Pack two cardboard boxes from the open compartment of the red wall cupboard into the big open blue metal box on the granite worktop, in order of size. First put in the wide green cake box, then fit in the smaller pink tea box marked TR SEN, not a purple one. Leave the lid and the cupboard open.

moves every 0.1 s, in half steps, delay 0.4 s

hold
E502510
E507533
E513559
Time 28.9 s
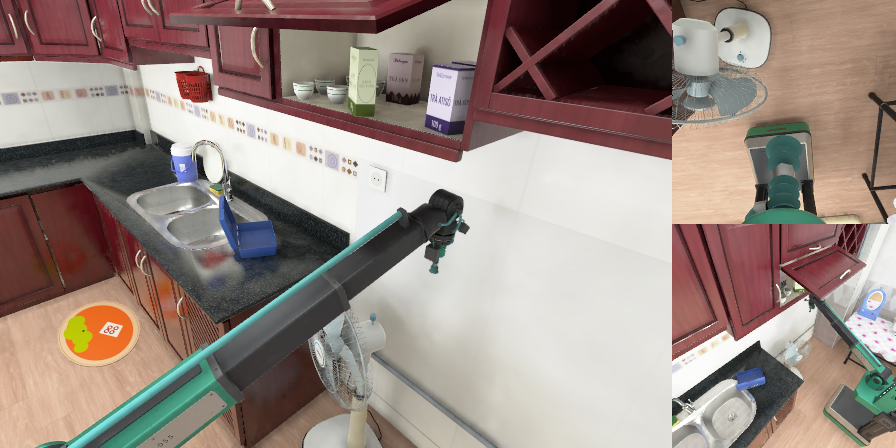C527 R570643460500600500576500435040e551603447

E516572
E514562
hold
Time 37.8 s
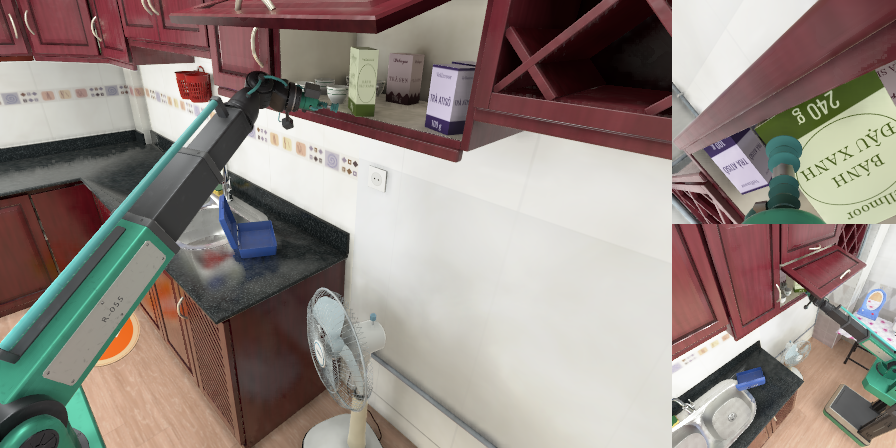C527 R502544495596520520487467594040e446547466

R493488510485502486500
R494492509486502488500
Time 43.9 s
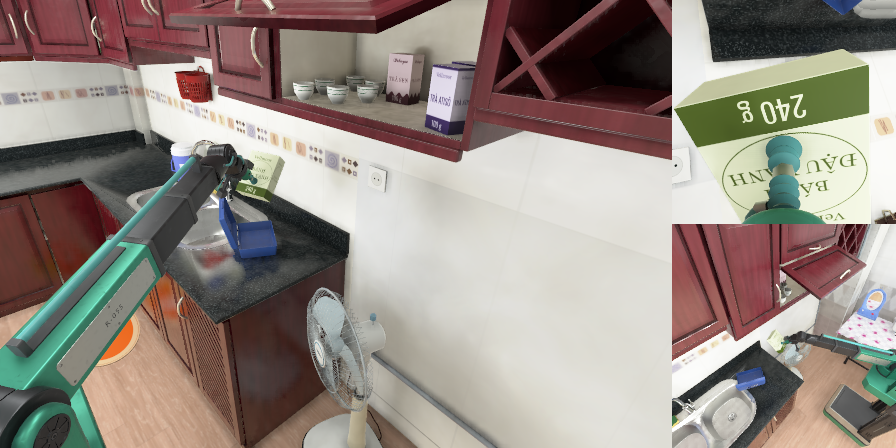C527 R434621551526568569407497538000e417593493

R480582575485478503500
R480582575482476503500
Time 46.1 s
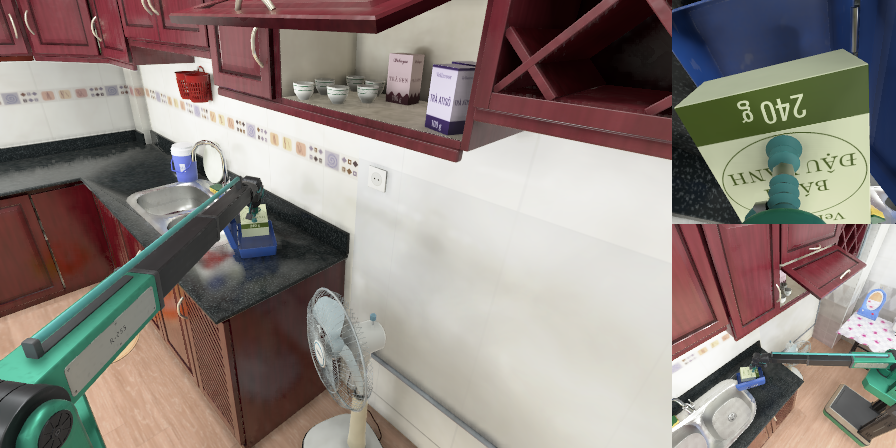C527 R418688611493596527403500474000e418640574

R495538511
R494538512
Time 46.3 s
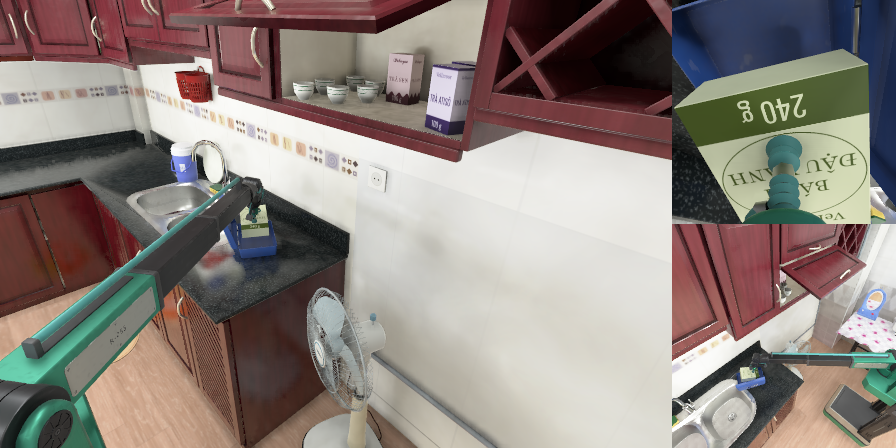C527 R417691612493596527403500474000e418643575

R494538512
R495536511501500502500
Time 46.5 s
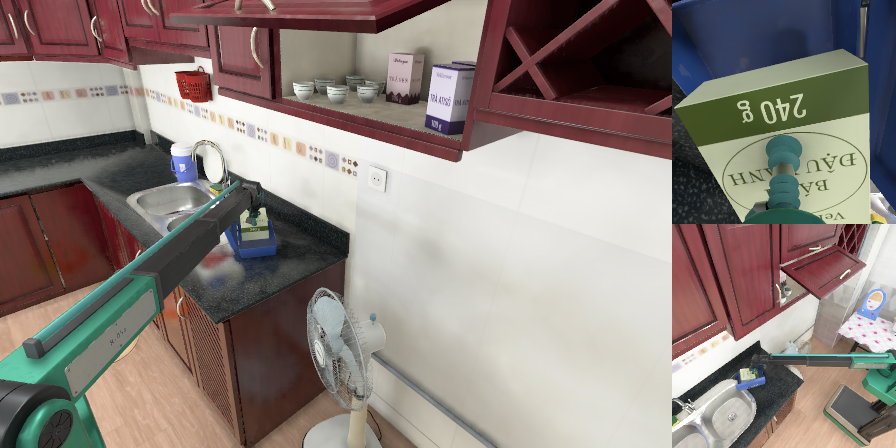C527 R417695613493596527403500474000e417646576

R497532510
R497526507
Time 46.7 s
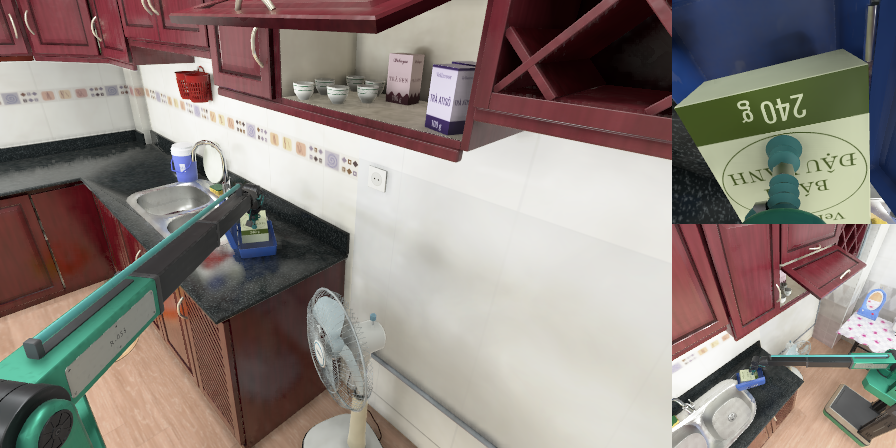C527 R416699615493596527403500474000e416650577

R497516510
R496510512
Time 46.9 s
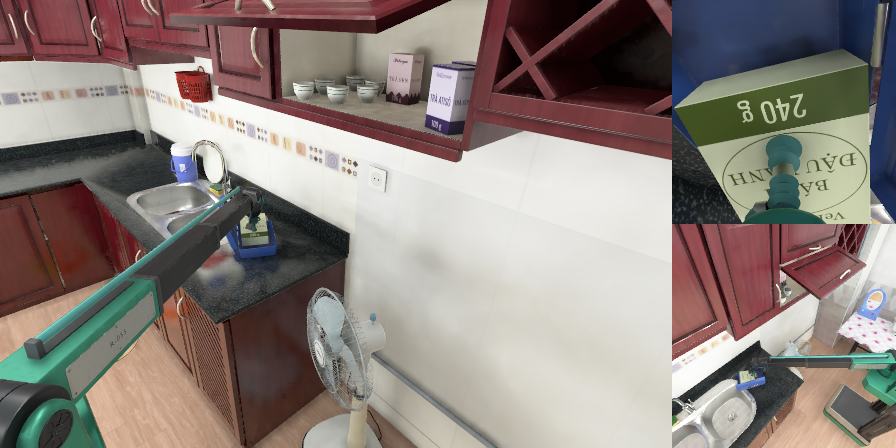C527 R415703616493596527403500474000e416654578

R496508512
R496508512
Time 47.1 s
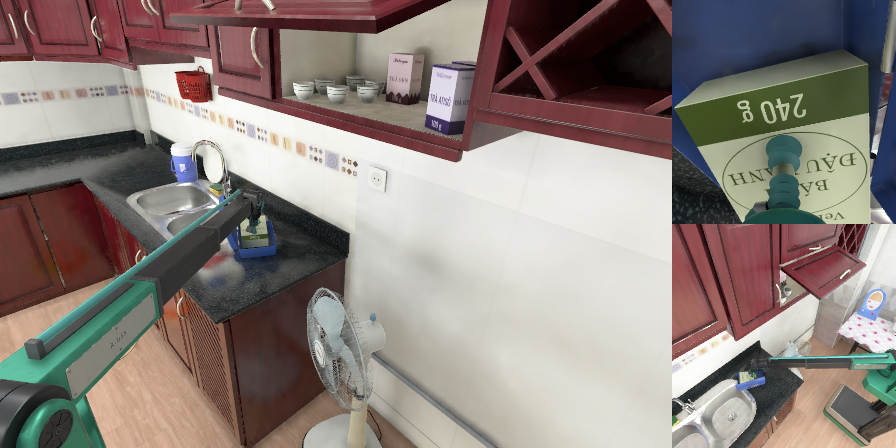C527 R415707617493596527403500474000e416657579

R498508511
R498510511
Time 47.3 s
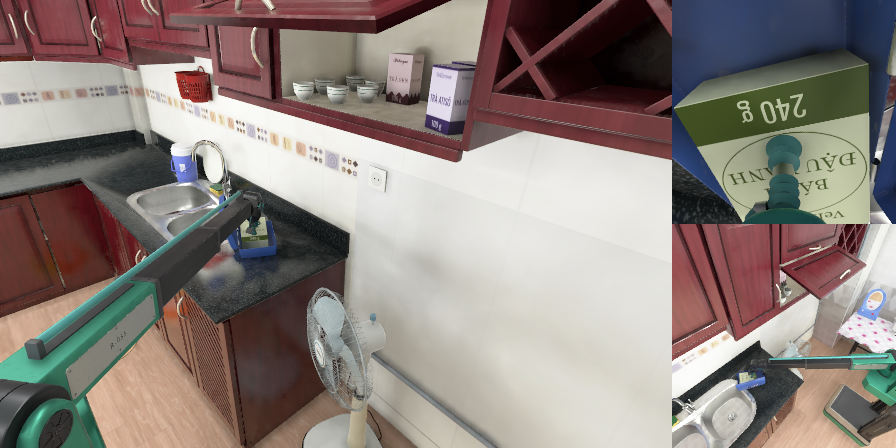C527 R415707618493596527403500474000e416658580

R497510510
R497510510
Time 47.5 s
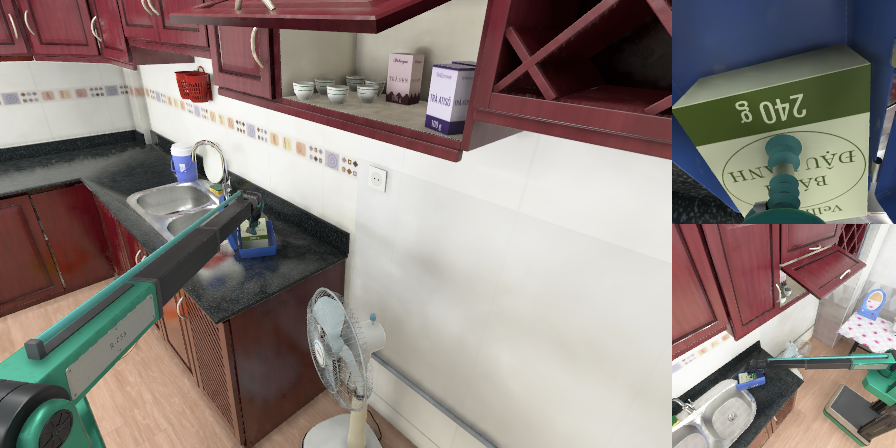C527 R414708619493596527403500474000e415658582

hold
hold
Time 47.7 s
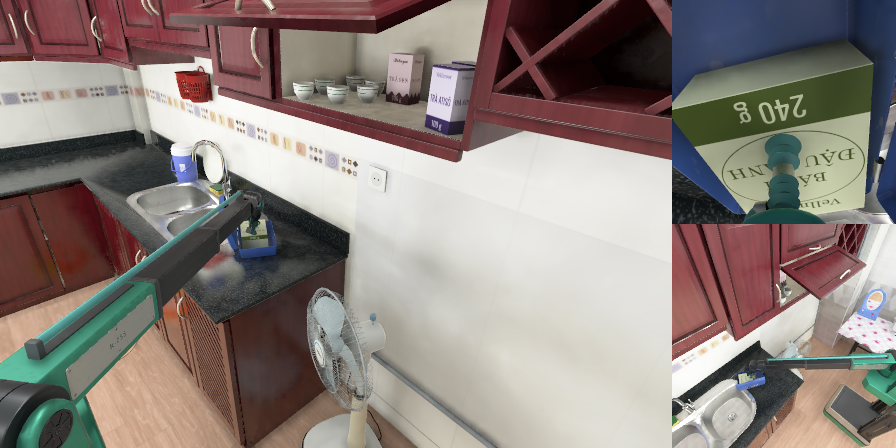C527 R414708620493596527403500474000e415659583

hold
R501504502503500500530
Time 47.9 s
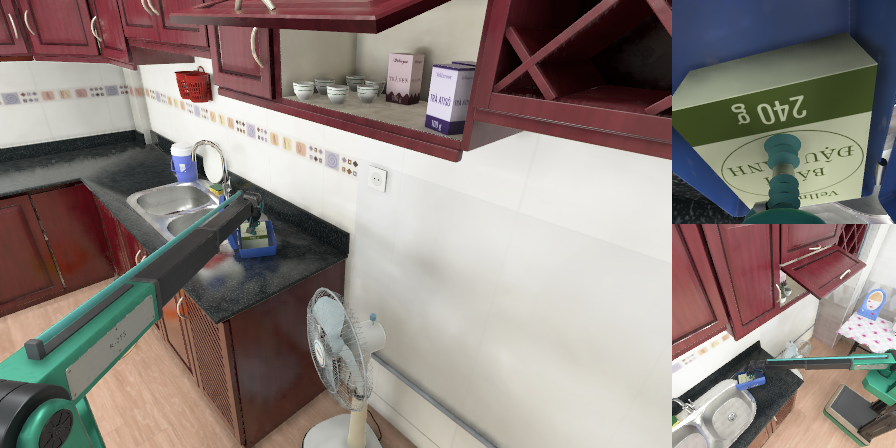C527 R414709621493596526403500474000e415660584

hold
hold
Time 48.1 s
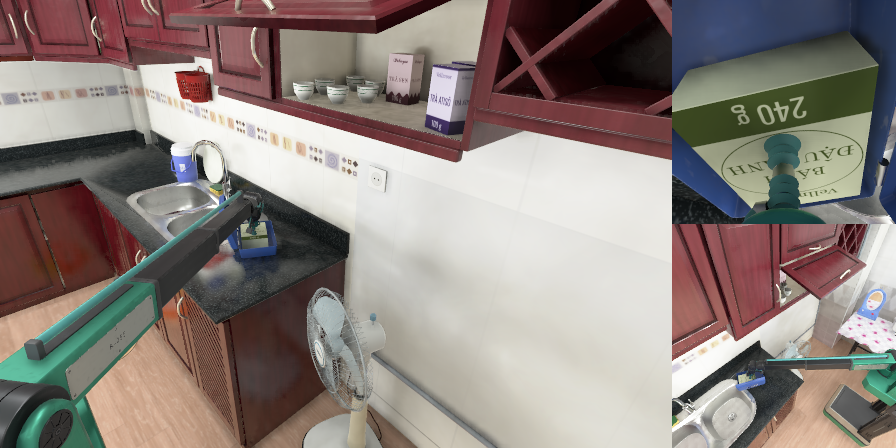C527 R414709621493596526403500474000e415660584

hold
hold
R500500500500500500500
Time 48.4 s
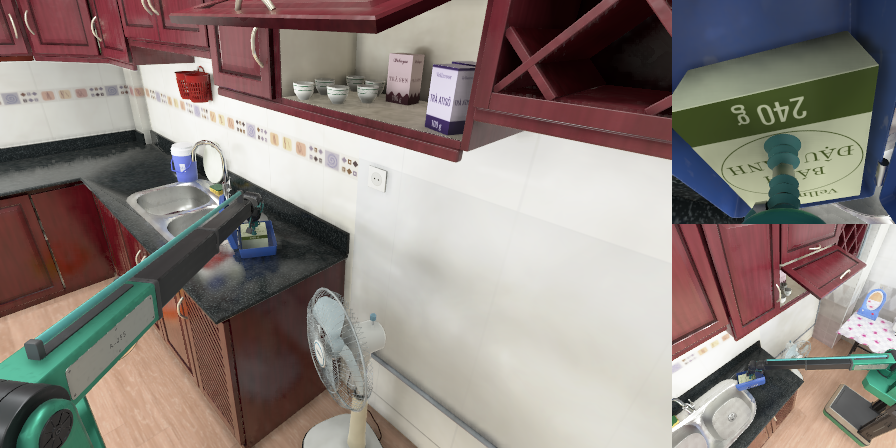C527 R414709621493596527403500474000e415660584

R502490496503504500500
R505472489507510500500
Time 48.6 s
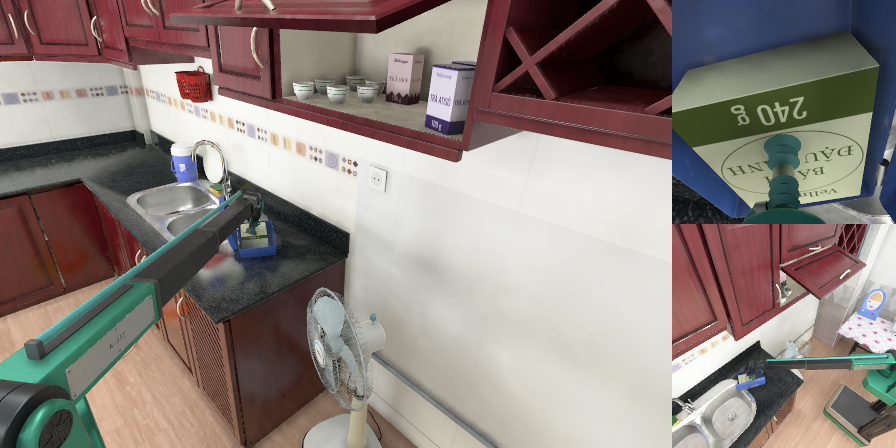C527 R414710622493596527403500474040e415660584

R510448476514520502500
R515428465517528503500
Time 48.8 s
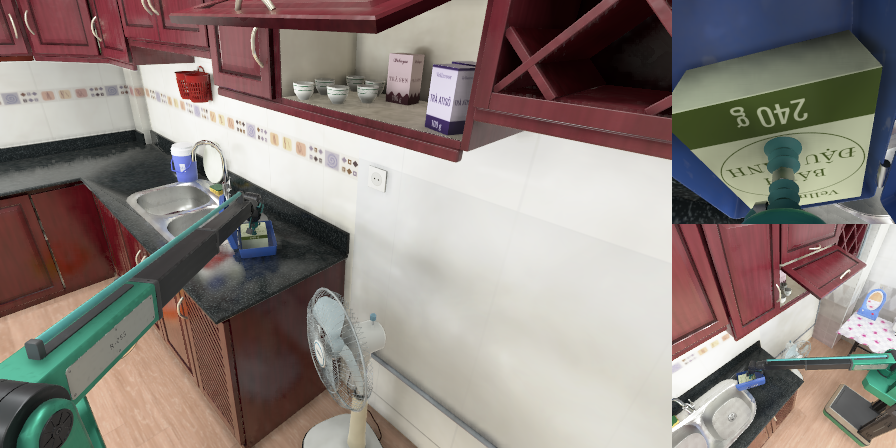C527 R414710621493596527403500474040e415660584

R519418457520532503500
R522412455522532504500
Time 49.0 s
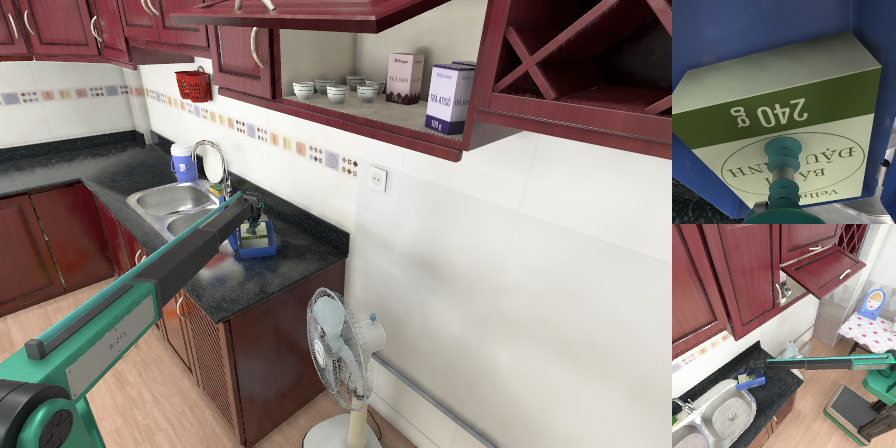C527 R414709621493596528403500476040e415658582

R524412451522534507500
R526412447522534507500
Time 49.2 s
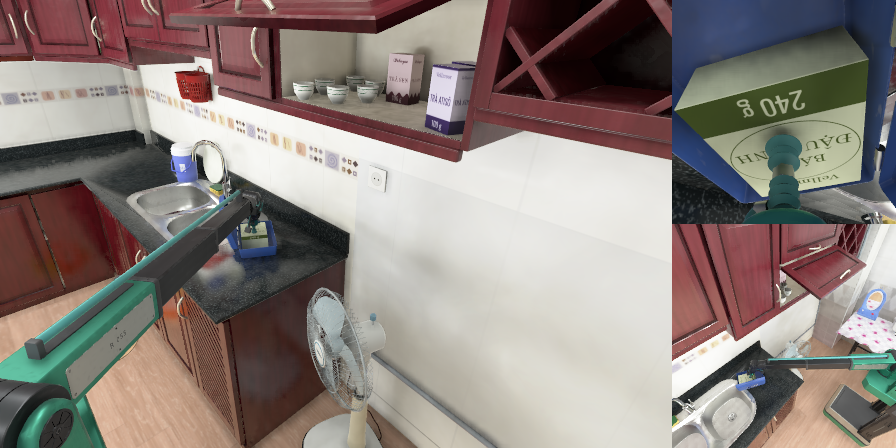C527 R415703618495594534401500484040e415653576

R526412447520534508500
R528414446517534507500
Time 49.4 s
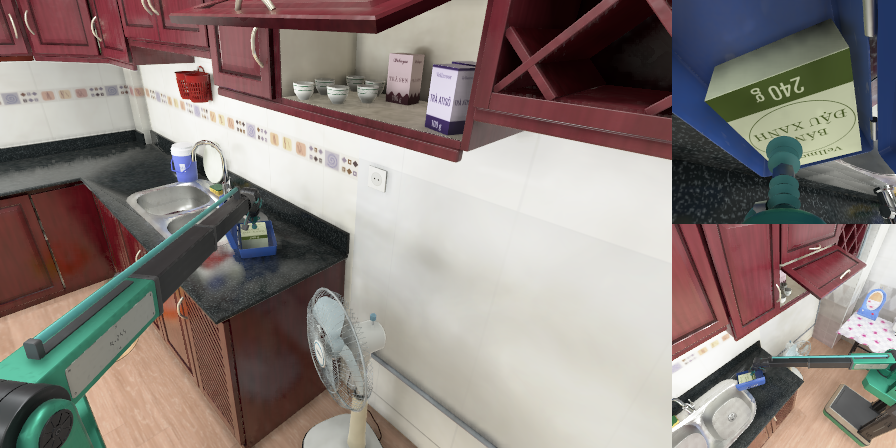C527 R417694614498591541400500495040e415646568

R532410441519534509500
R532410441519532509500
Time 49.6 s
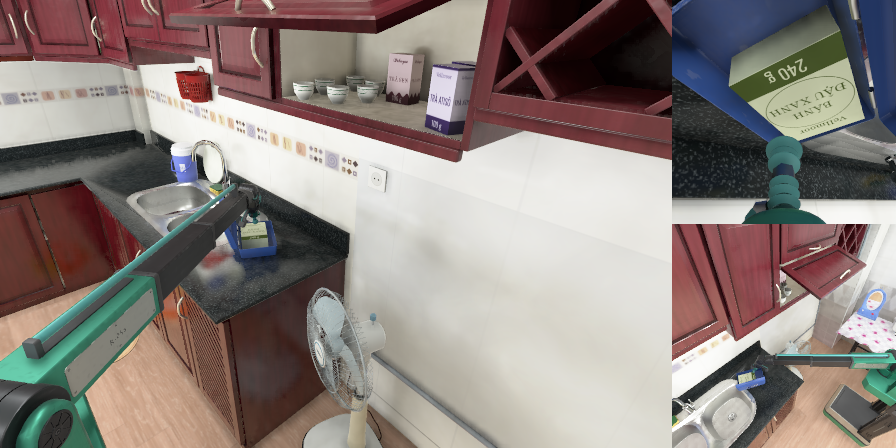C527 R420685609501588548400497508040e416639559

R533408440518534512500
R533410440516534513500
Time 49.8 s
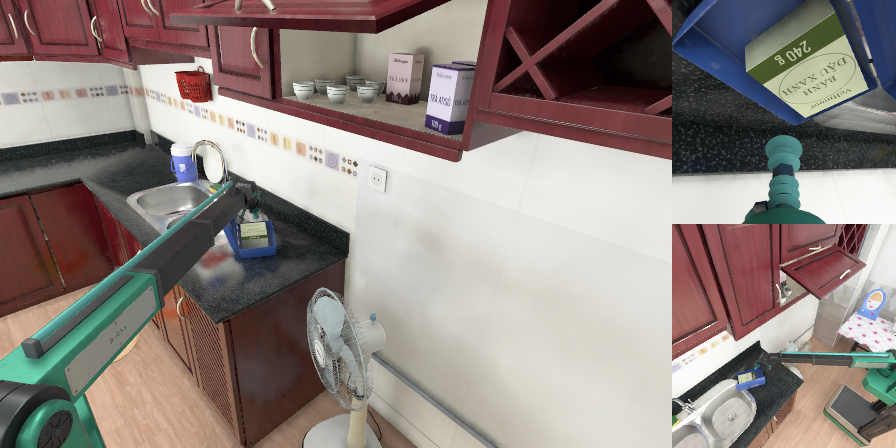C527 R423676603505584553402494519040e417632551

R535408439516534513500
R534406437516532513500
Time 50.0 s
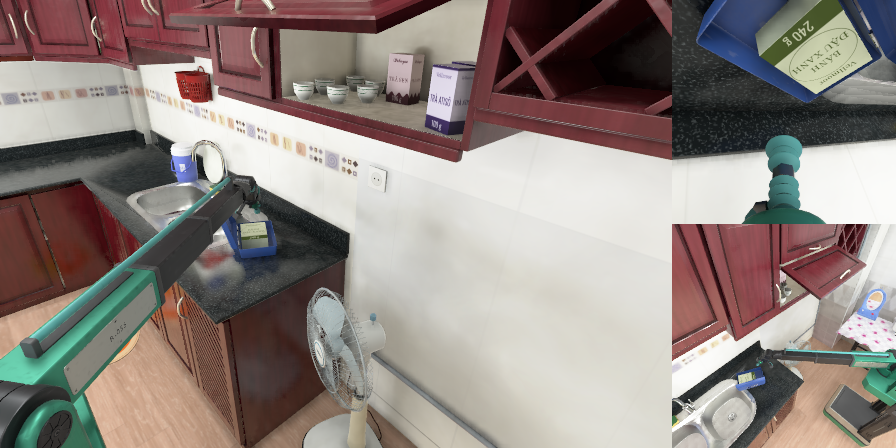C527 R426667597509581558405489530040e418626542

R535408439518532514500
R537408437519532516500
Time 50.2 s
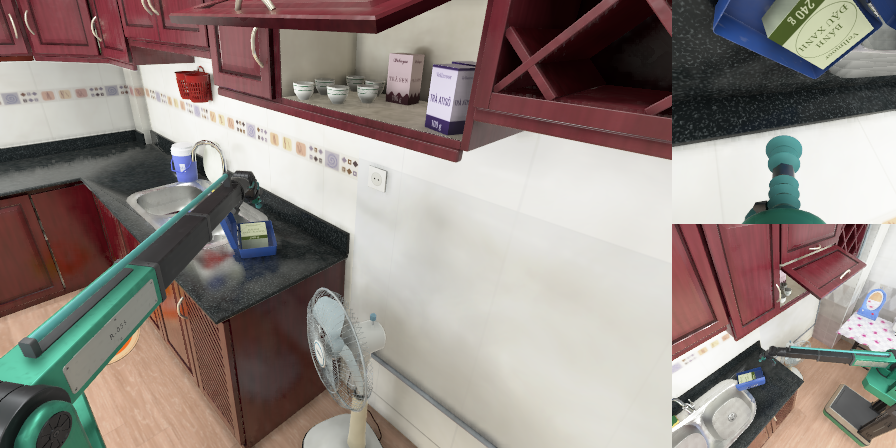C527 R429658591513578561410483540040e419619535

R537406437519530516500
R534408437519528516500
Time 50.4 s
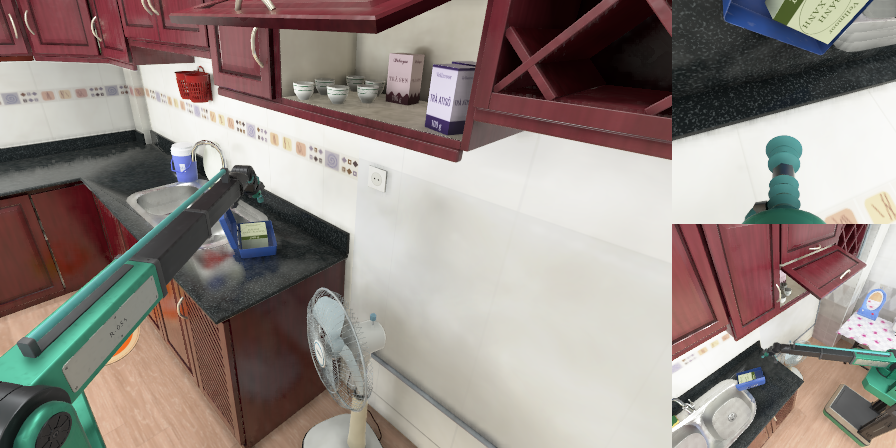C527 R433648585517575564416477549040e421611527

R534410437517528517500
R535410439517528517500
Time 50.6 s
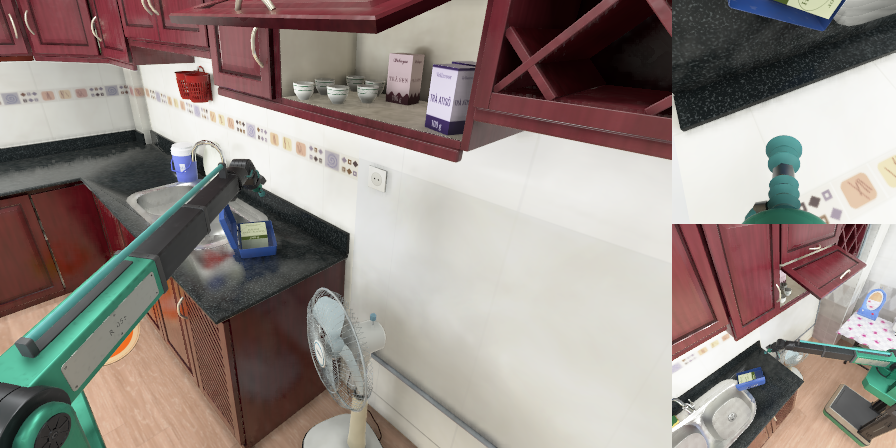C527 R436638578520572567424469557040e422605520

R538408439519528516500
R536408440520528518500
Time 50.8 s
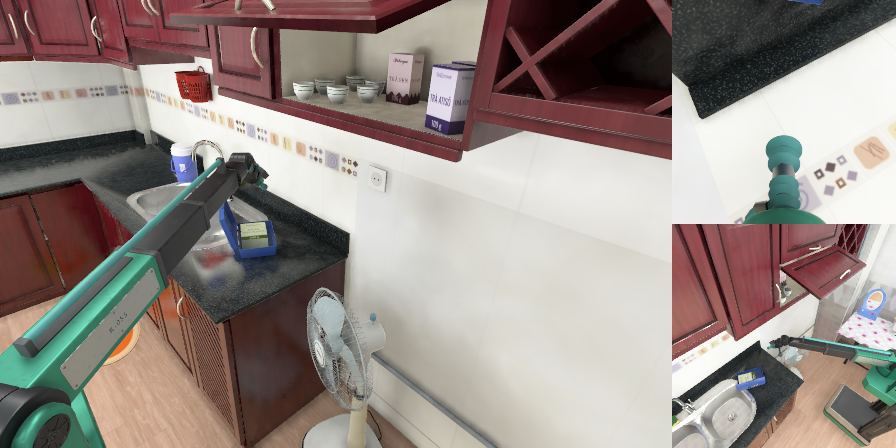C527 R440629572523568569432460562040e424597512

R537408437520528518500
R538408439520526518500
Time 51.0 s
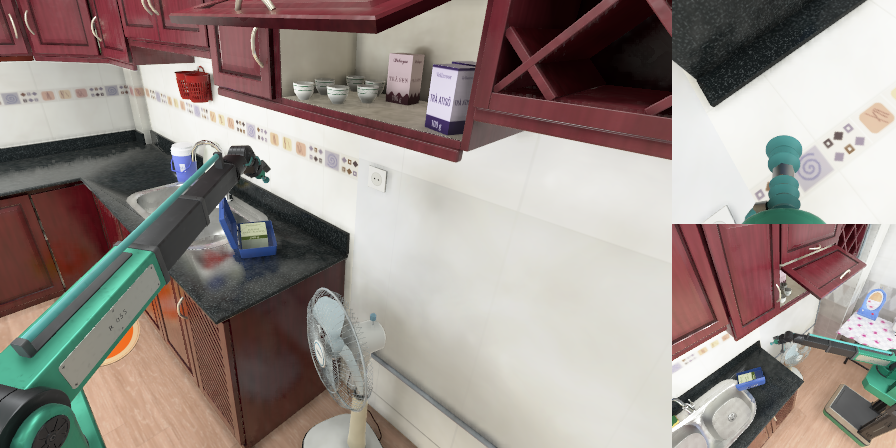C527 R443620565526566571441453566040e426591506

R536410440522526517500
R536410440522524517500
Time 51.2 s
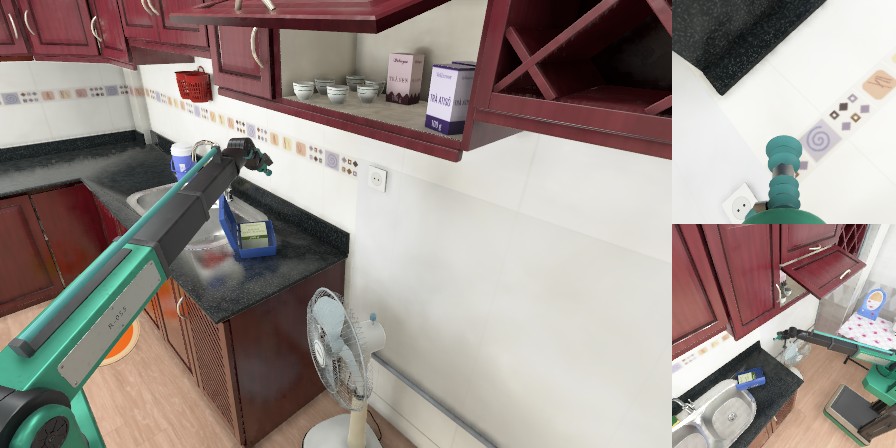C527 R447610559529562572451445567040e428584499

R538408439523526518500
R540408439523524518500
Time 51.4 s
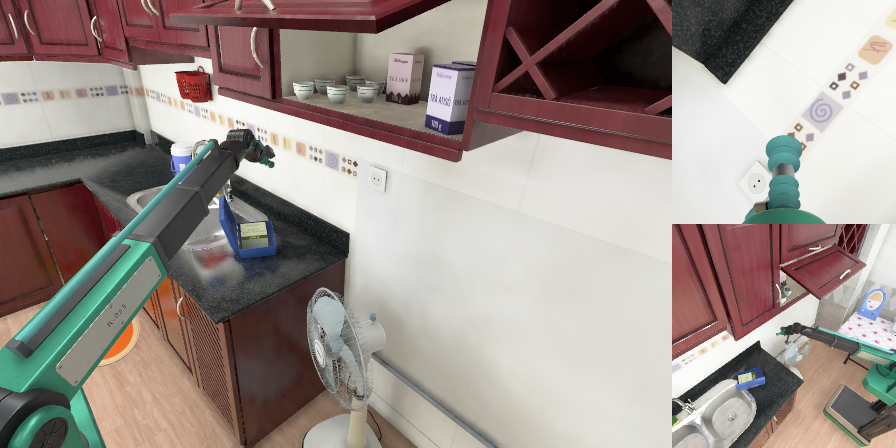C527 R451601553532559574462437568040e430577492

R542410441523524518500
R543410443524524517500
